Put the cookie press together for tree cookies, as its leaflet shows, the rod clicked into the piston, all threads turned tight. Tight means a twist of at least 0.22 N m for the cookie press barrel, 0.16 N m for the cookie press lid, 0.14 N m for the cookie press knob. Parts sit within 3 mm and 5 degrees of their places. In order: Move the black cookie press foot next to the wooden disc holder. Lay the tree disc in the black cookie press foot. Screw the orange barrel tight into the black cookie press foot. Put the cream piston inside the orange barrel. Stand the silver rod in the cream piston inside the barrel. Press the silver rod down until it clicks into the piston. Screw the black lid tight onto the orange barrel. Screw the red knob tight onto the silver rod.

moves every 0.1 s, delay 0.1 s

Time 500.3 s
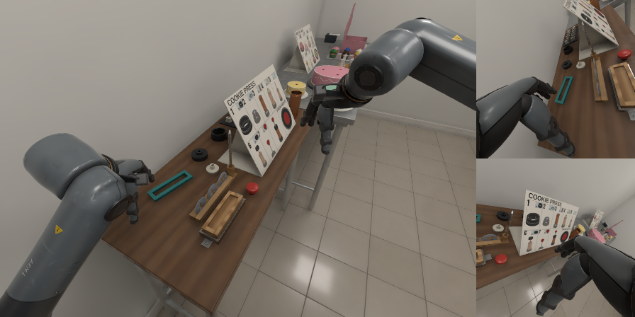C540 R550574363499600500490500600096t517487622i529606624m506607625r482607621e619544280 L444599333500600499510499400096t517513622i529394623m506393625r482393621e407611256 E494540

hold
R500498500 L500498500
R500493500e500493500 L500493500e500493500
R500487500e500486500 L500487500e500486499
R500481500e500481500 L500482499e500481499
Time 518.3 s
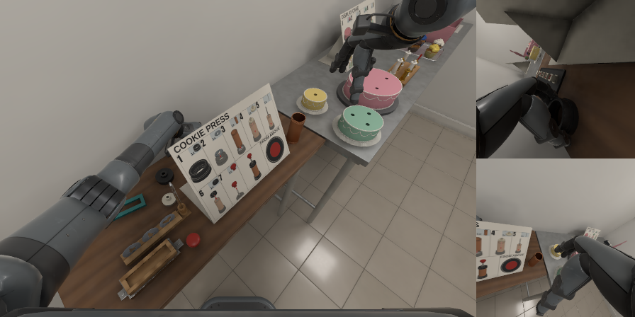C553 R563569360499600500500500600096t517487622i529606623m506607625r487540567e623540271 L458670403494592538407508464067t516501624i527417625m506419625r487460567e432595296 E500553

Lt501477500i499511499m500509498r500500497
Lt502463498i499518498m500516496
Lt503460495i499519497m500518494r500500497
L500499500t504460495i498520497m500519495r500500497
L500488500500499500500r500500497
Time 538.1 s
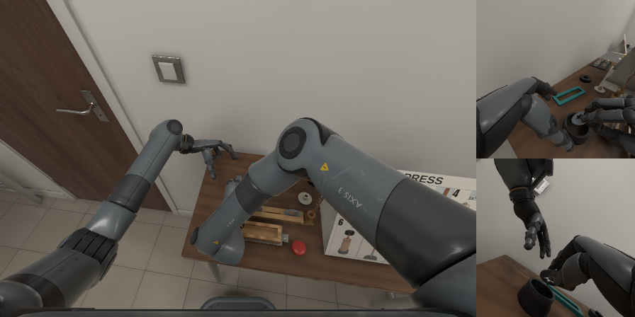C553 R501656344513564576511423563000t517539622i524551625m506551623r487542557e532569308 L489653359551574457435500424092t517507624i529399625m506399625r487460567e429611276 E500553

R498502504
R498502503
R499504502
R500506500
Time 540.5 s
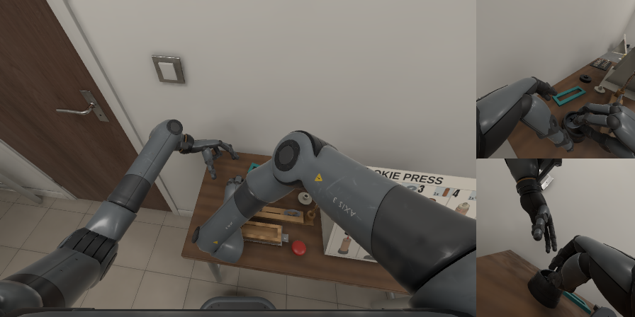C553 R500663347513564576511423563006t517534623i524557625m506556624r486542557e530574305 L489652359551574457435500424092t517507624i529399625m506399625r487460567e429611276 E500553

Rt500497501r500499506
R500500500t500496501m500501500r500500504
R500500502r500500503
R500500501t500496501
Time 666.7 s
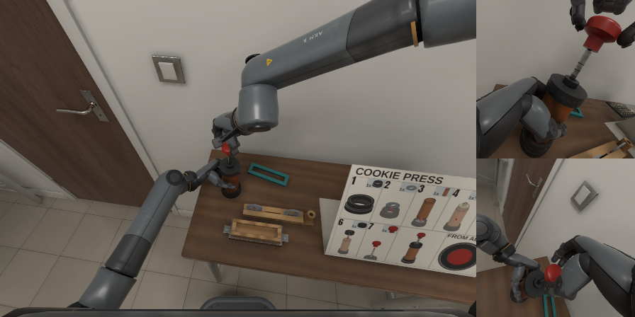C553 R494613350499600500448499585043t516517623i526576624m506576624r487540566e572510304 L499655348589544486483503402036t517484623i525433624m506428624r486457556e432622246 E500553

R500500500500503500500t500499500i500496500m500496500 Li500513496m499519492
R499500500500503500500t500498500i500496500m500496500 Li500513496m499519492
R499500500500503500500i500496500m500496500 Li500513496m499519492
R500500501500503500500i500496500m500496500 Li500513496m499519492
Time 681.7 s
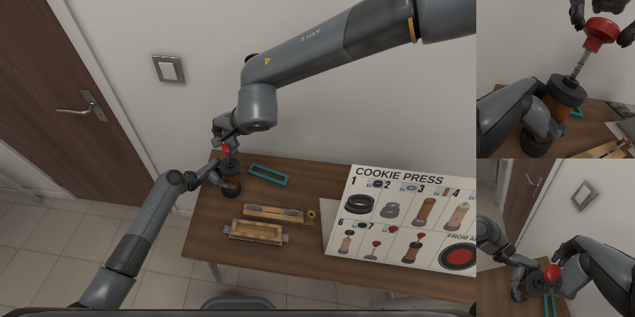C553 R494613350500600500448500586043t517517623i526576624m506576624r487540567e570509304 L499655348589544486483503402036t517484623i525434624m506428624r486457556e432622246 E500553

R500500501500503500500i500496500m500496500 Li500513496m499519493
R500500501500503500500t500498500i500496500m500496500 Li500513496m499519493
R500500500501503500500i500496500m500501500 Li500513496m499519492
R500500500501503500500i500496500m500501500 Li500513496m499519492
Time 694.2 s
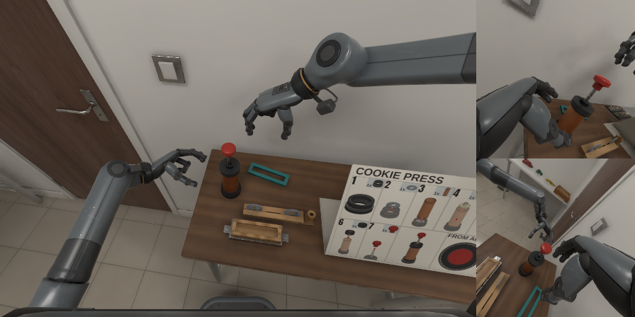C553 R522598350500600500405500530070t517504624i527590625m506590625r487540566e605520289 L469639345589544486483503402078t517501623i528406624m506406625r487460567e417618240 E500553

hold
hold
hold
hold
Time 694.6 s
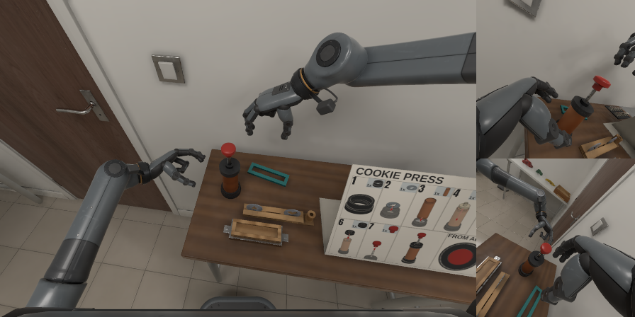C553 R522598350500600500405500530070t517504624i527590625m506590625r487540566e605519289 L469639345589544486483503402078t517501623i528406624m506406625r487460567e416617239 E500553

hold
hold
hold
hold
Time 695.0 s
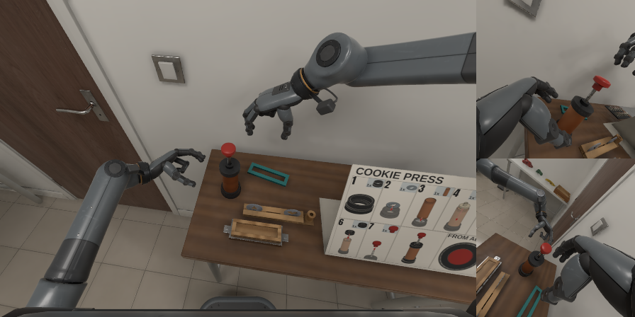C553 R522598350500600500405500530070t517504624i527590625m506590625r487540566e605519289 L469639345589544486483503402078t517501623i528406624m506406625r487460567e416617239 E500553

done
